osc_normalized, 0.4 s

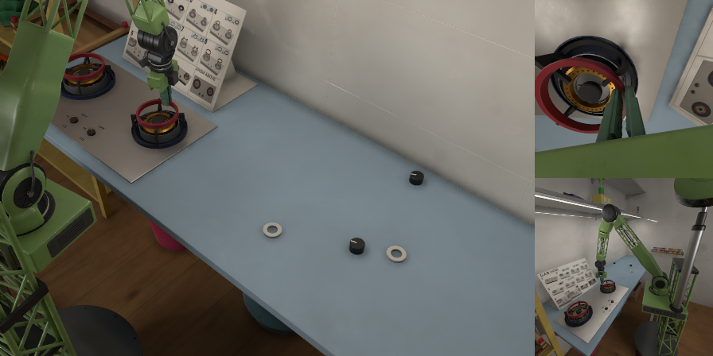R 644 1 935, 0 0 -100, 98 17 0, 7. Base. Camera -467 -1064 2077, 61 38 -70, 53 -85 0

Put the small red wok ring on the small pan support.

[0.002, 0.001, -0.013, 0.000, 0.000, 0.000, 0.99, 0.000, 0.000, 0.000]
